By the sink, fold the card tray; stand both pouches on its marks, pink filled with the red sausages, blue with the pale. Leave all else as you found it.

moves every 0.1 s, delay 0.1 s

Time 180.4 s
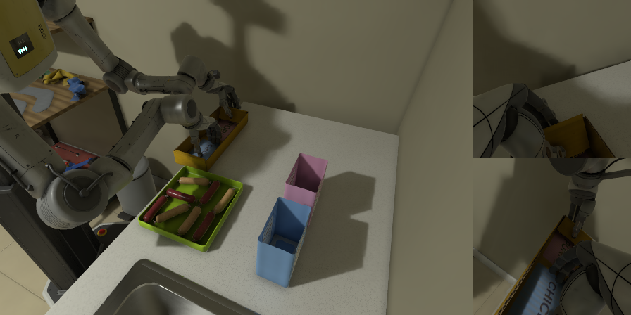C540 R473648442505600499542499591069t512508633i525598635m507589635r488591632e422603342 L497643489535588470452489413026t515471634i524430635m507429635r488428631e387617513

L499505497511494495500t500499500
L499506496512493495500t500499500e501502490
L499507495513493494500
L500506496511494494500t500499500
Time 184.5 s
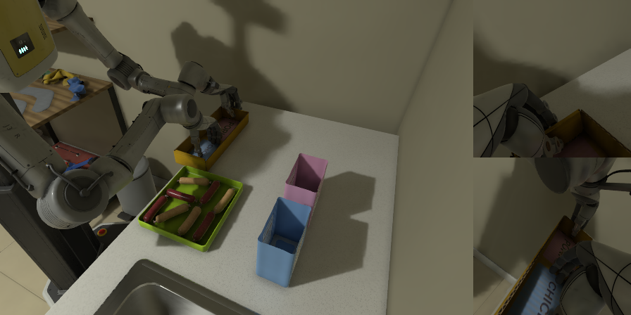C540 R473648442505600498542499591069t512508633i525598635m506588635r488591632e422603342 L498644489530595489438511422007t517461634i524437635m507440633r488439630e391614517

L501500500516511502500t501497498
Rt501510501 L501500500516511502500r500499500
Rt501513500i500492501m500499500 L501500500515512501500t501498498i500498500m500497500r500496500
Rt501518499i500490501m500498500 L500499501513513498500t500502499i500493500m500493500r500492501
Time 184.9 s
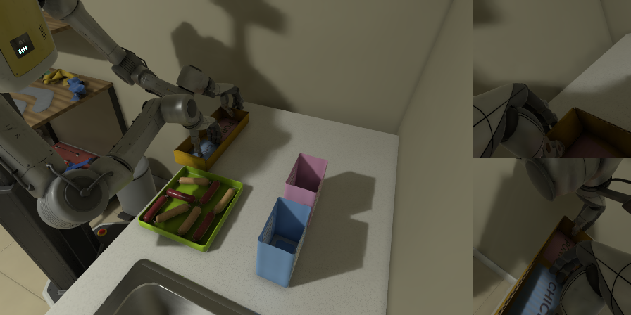C540 R473648442505600498542499591069t512508634i524598635m506589635r488591632e422603342 L499643489527596507426526438012t516465634i525436635m507437634r488437630e395611521

Rt501519499i500489501m500497500 L499498502510513494500t500500499i500494500m500495500r500495501
Rt501518499m500498500 L499497502507514491500t500503499i500492500m500493500r500493501e490493525
Rt501515499i500490500m500500501 L499497503505515489500i500495501m500496501r500495501
Rt501513500i500491501m500501500 L499498503504516489500t499504500i500494501m500493501r500492501
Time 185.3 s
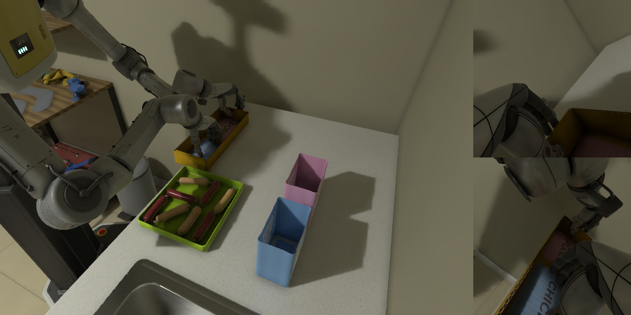C540 R473648442505600498542499591067t512509633i525599635m506587635r488591632e422603342 L499641489537592516419540458025t515471634i525428635m507430634r488430631e393608528

Rt501510500i500492501m500502500 L498498503504516490500
Rt501509501i500494501 L498498503503517491500t499505500i500494500m500493500r500493500
Rt501507501m500502501 L498499503502519494500t500502500i500497500m500497500r500496500e490484529
Rt501508500m500501500 L498500502502519497500t500503500i500496500m500496500r500496500
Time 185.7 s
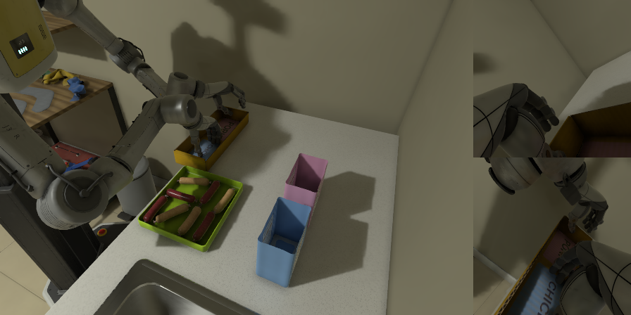C540 R473648442505600499542499591068t512509633i525598635m506588635r488591632e422603342 L500639489553584511419554480040t514478634i525422636m507422635r488421631e388605538

Rt501511500i500492501 L499500502503519500500i500497500m500497500r500497500
Rt501515500i500490501m500499500 L499501502503518503500i500498500m500498500r500499500e504477526
Rt501515500m500499500 L499503503503515503500i500501500
Rt501515500 L499508504503509502500i500501500
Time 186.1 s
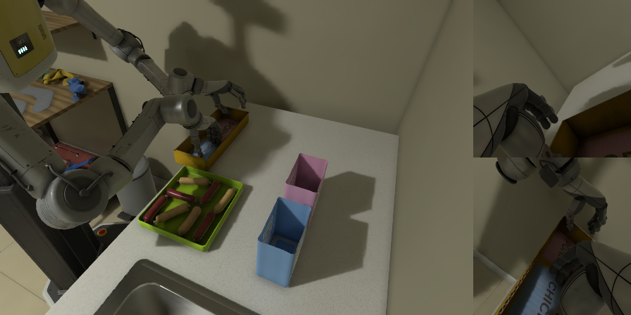C540 R473648442505600499542499591069t512508633i524598635m506589635r488591632e422603342 L499638488556583500417556501046t513481634i525418636m507418635r488417631e387597549

Rt501515500i500491501 L499510505502504501500
Rt501514500 Lt500502500
Rt501513500
Rt501513500 L502505505
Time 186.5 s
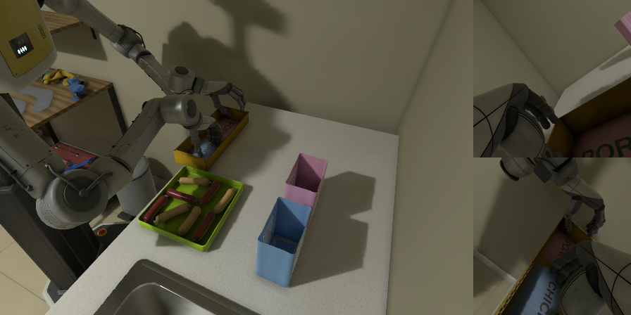C540 R473648442505600499542499591068t512509634i524598635m506588635r488591632e422603342 L498640487554584496417555512043t514478634i525419636m507418635r488418631e387595551

Rt501513500 Lt499504500
Rt501513500i500491500
Rt501513500 L502505507500498501500
Rt501513500 L502507508499497501500t499505501
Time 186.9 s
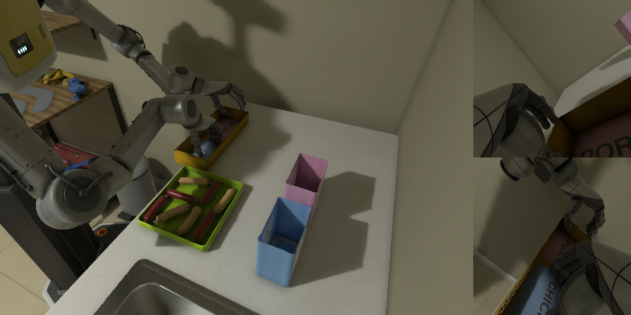C540 R473648442505600498542499591068t512509634i524599635m506588635r488591632e422603342 L498640487554584496417554512044t514478633i525419636m507418635r488418631e387595551

Rt501512500 L501509508
Rt501511500i500492501m500501500 L501512508501500500500
Rt501510500 L500514508502501500500t499506501
R499520497t501510500 L500514508502501500500t499507501
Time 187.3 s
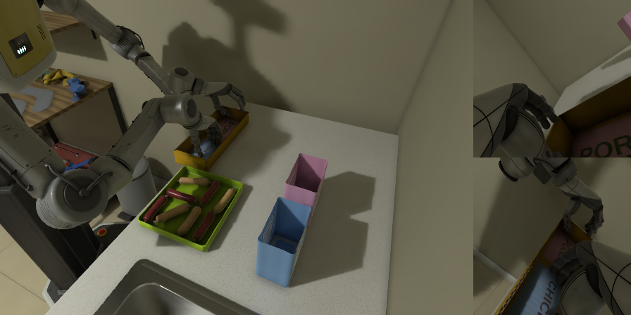C540 R473648442505600498542499591068t512509633i524599635m506588635r488591632e423603342 L498641488554584495417554510044t514477633i525417636m507418635r488418631e386596550

Rt500509500i500492501 L502514508502501501500t498509501i500504499
R499521498t500510500i500491501 Li500505499
Rt501511500i500490501 Lt498511501i500507499
Rt501511500i500489501m500499500 L502513508t498512501i500508500
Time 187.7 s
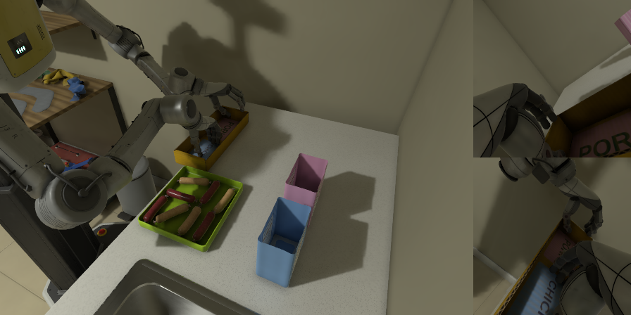C540 R473648442506600498542499591068t512510633i525600635m506589635r488591632e423603342 L497641488554584496417554511043t514476634i525414635m507418635r488418631e386596550

R500518498t501511500 L502507507t498515501i500506500m500498500r500498500
R500513498499501501500t501511500 L503495505t497516501e504493506
R500510497 L504482503i500506500e509486510
R499509497t500508500i500490500 L503470500t499509499i500502500e512482512
R503510494t499502500i500492500m500501500 L501464497501501503500t501497499i500502500m500503500r500504500e516475515
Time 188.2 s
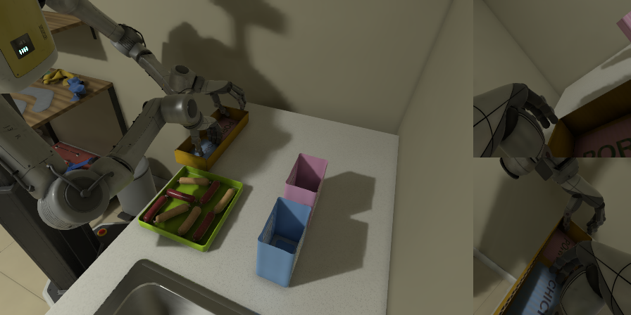C540 R474648442505600498542499591061t513516633i525598635m506588635r488591632e422603342 L499638488554584496417554511056t512491635i525420635m507416635r488416631e388594552

R515510490t499499500 L500461497502503509500t501492499i500505500m500507500r500507500e525462520
R529510485499499500500t499497501i499495501m500502501 L500463498502505514500t502490500i500508500m500510500r500510500e532450522
R538510483t499496501 L501468499503505518500t502489500i500504500m500511500
R542510481499499501500t499496501 L502471500503506520500t502489500i500505500m500505500r500505500
